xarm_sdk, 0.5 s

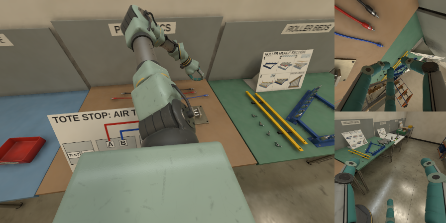R 318 -361 447, 83 43 -35, 28 -87 -40, 142, tips 0 -82 147, 71 41 147, -71 41 147. L 308 720 156, 69 2 -73, 28 92 28, 19, tips 0 36 146, 8 -4 146, -8 -4 146. Base. Head 85 49. Camera 28 78 576, 6 65 -76, 100 -9 0
right.set_servo_cartesian([317.7, -361.2, 447.4, -130.6, -57.8, -26.5])
right.set_gripper_position(850)
right.move_thumb(0.0, -81.8, 146.7)
right.move_index(70.7, 40.7, 146.7)
right.move_middle(-70.7, 40.7, 146.7)
left.set_servo_cartesian([308.5, 720.0, 155.8, 158.6, 38.7, 149.3])
left.set_gripper_position(115)
left.move_thumb(0.0, 35.8, 146.4)
left.move_index(7.6, -4.0, 146.5)
left.move_middle(-7.6, -4.0, 146.5)
base.move(0.0, 0.0, 0.0)
head.move(85.0, 49.1)

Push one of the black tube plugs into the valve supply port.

right.set_servo_cartesian([318.3, -360.7, 447.4, -130.5, -57.8, -26.6])
left.set_servo_cartesian([282.6, 783.0, 76.3, 181.2, 25.2, 181.5])
left.set_gripper_position(111)
left.move_thumb(0.0, 35.9, 146.4)
left.move_index(6.9, -4.0, 146.1)
left.move_middle(-6.9, -4.0, 146.1)
